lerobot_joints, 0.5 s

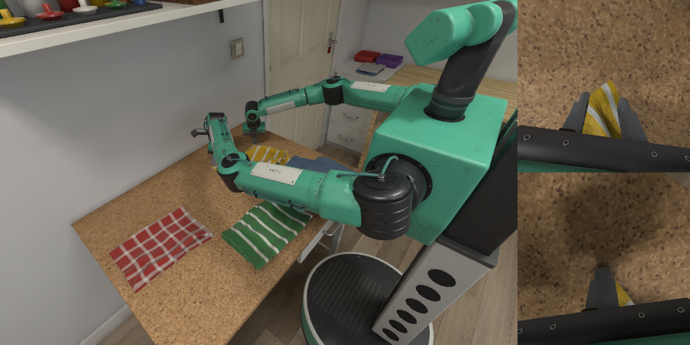R joints 82 12 -102 48 81 -74 91, 789 -153 795, 13 -16 -98, -78 -63 0, 0. L joints 75 7 -76 43 60 -84 73, 806 113 832, 15 12 -98, 61 -79 0, 39. Torso joints 601. Base. Camera 24 658 1555, 51 -55 -66, -76 -65 -4
{"right_j1.pos": 81.8, "right_j2.pos": 12.2, "right_j3.pos": -102.3, "right_j4.pos": 48.2, "right_j5.pos": 80.5, "right_j6.pos": -73.9, "right_j7.pos": 90.9, "right_grip.pos": 0, "left_j1.pos": 75.0, "left_j2.pos": 7.2, "left_j3.pos": -75.9, "left_j4.pos": 43.3, "left_j5.pos": 60.0, "left_j6.pos": -84.0, "left_j7.pos": 72.9, "left_grip.pos": 36, "t1.pos": 600.7, "forward.pos": 0.0, "left.pos": 0.0, "turn_left.pos": 0.0}

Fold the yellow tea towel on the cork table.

{"right_j1.pos": 79.4, "right_j2.pos": 3.0, "right_j3.pos": -100.5, "right_j4.pos": 26.9, "right_j5.pos": 80.5, "right_j6.pos": -71.6, "right_j7.pos": 78.3, "right_grip.pos": 0, "left_j1.pos": 75.0, "left_j2.pos": 7.0, "left_j3.pos": -75.9, "left_j4.pos": 42.8, "left_j5.pos": 60.1, "left_j6.pos": -84.0, "left_j7.pos": 72.7, "left_grip.pos": 36, "t1.pos": 600.2, "forward.pos": 0.2, "left.pos": -0.1, "turn_left.pos": 0.0}
